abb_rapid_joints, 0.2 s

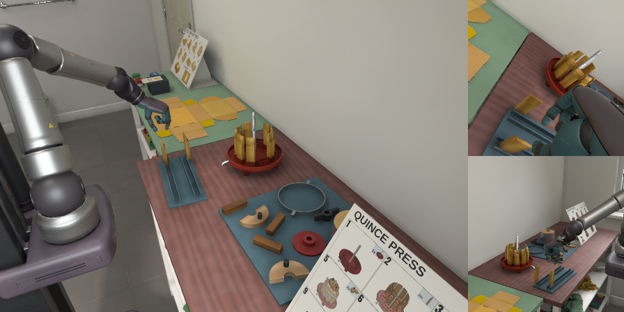R joints -96 29 -44 101 -21 42 79, 375 381 173, 1 0 -100, 99 -12 1, 14, tips 15 27 124, 15 67 126, 6 44 74, -10 40 66, -21 39 59. Torso joints 655. Base. Camera 222 -763 736, 30 79 -53, 92 -38 -5
MoveAbsJ [-96.3,29.0,-44.1,100.9,-20.7,42.5,79.1], vmax, fine, tool0;
g_MoveTo 13.7;
Set_thumb [14.9,26.7,124.2];
Set_index [15.2,66.8,125.6];
Set_middle [5.8,44.0,73.7];
Set_ring [-9.8,40.0,65.8];
Set_little [-21.1,38.7,59.4];
Set_torso [655.4];
Set_base [0.0,0.0,0.0];

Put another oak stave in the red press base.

MoveAbsJ [-96.8,29.8,-43.8,101.3,-20.1,42.4,80.6], vmax, fine, tool0;
Set_thumb [15.0,26.5,124.2];
Set_index [14.6,66.3,125.5];
Set_middle [5.7,44.0,73.8];
Set_ring [-9.8,40.4,65.7];
Set_little [-20.8,38.7,59.4];
Set_base [0.0,0.1,0.0];
